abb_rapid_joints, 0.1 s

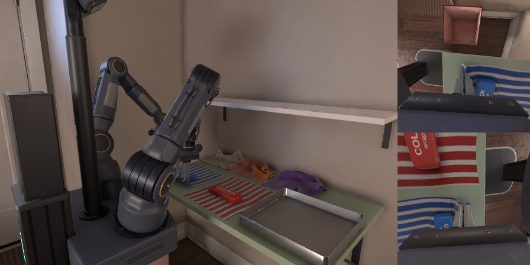R joints -27 51 14 95 -29 56 -30, 387 62 61, -10 0 -100, -100 0 10, 2. L joints 2 25 -6 114 -25 47 -78, 386 266 62, -9 0 -100, 100 0 -9, 2. Torso joints 459. Base. Camera -248 -771 489, 64 74 -22, 76 -65 -1
T_ROB_R: MoveAbsJ [-27.1,51.1,14.5,95.3,-28.6,55.7,-30.1], vmax, fine, tool0;
T_ROB_R: g_MoveTo 1.9;
T_ROB_L: MoveAbsJ [1.8,24.7,-5.9,114.1,-25.4,46.9,-77.9], vmax, fine, tool0;
T_ROB_L: g_MoveTo 1.8;
Set_torso [459.2];
Set_base [0.0,0.0,0.0];

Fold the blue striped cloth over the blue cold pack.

T_ROB_R: MoveAbsJ [-24.9,53.3,15.7,89.2,-26.2,61.8,-34.2], vmax, fine, tool0;
T_ROB_R: g_MoveTo 0.2;
T_ROB_L: MoveAbsJ [2.0,27.9,-5.0,107.5,-23.3,54.0,-79.7], vmax, fine, tool0;
T_ROB_L: g_MoveTo 0.7;
Set_base [0.0,-0.2,0.0];
